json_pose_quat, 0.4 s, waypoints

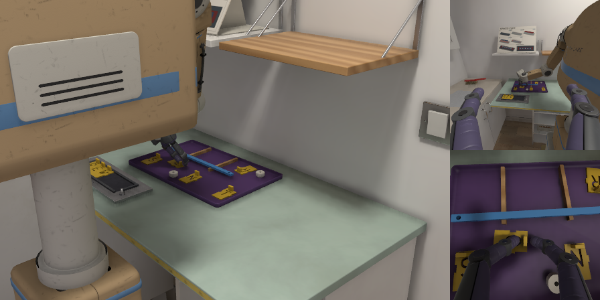R 364 -509 25, -3 -50 -87, -100 6 0, 17, tips 0 -17 146, 0 16 147. L 249 232 444, 12 -99 -7, -99 -12 2, 126, tips 0 75 146, 0 -74 147. Base. Camera -781 311 614, 70 -61 -37, -66 -75 -1
{"right": {"position": [0.364, -0.509, 0.025], "rotation": [0.188, 0.665, -0.702, 0.175], "gripper": 0.017, "thumb": [0.000, -0.017, 0.146], "index": [0.000, 0.016, 0.147]}, "left": {"position": [0.249, 0.232, 0.444], "rotation": [0.456, 0.552, -0.480, 0.507], "gripper": 0.126, "thumb": [0.000, 0.075, 0.146], "index": [0.000, -0.074, 0.147]}, "base": [0.000, 0.000, 0.000]}

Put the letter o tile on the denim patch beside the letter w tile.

{"right": {"position": [0.363, -0.509, 0.025], "rotation": [0.187, 0.665, -0.701, 0.176], "gripper": 0.007, "thumb": [0.000, -0.011, 0.146], "index": [0.000, 0.011, 0.147]}, "left": {"position": [0.249, 0.232, 0.445]}, "base": [0.000, 0.000, 0.001]}
